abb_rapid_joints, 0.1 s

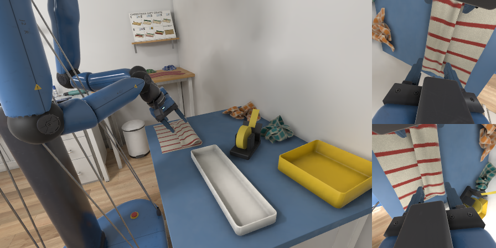R joints -45 -14 111 -17 -72 -46, 381 -2 78, 50 10 -86, 86 2 50, 55. L joints -21 -25 120 -7 -64 -66, 378 128 77, 51 -7 -86, -86 -3 -51, 56. Torso joints 742. Base. Camera 275 -688 397, 18 89 -42, 97 -24 -10
T_ROB_R: MoveAbsJ [-45.3,-13.8,111.5,-17.4,-72.3,-45.7], vmax, fine, tool0;
T_ROB_R: g_MoveTo 55.3;
T_ROB_L: MoveAbsJ [-21.2,-25.3,119.7,-7.5,-64.3,-66.5], vmax, fine, tool0;
T_ROB_L: g_MoveTo 55.9;
Set_torso [741.6];
Set_base [0.0,0.0,0.0];

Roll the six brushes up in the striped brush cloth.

T_ROB_R: MoveAbsJ [-39.6,-9.8,109.4,-8.5,-76.8,-52.9], vmax, fine, tool0;
T_ROB_R: g_MoveTo 63.4;
T_ROB_L: MoveAbsJ [-16.9,-19.8,117.7,-0.8,-73.6,-72.9], vmax, fine, tool0;
T_ROB_L: g_MoveTo 63.2;
Set_base [0.0,0.1,0.0];
